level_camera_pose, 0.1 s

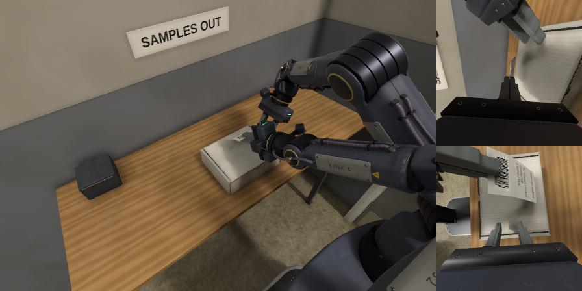R 136 533 559, -39 88 -27, -57 0 83, 33. L 69 482 492, -50 46 73, 26 89 -39, 0. Base. Camera 650, -4 73 69, 100 5 0
R534633390461588473443500583033 L517620373450546573526589461000 B500500500

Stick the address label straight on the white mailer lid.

R534636390461588473443500582033 L517624373450547573526589461000
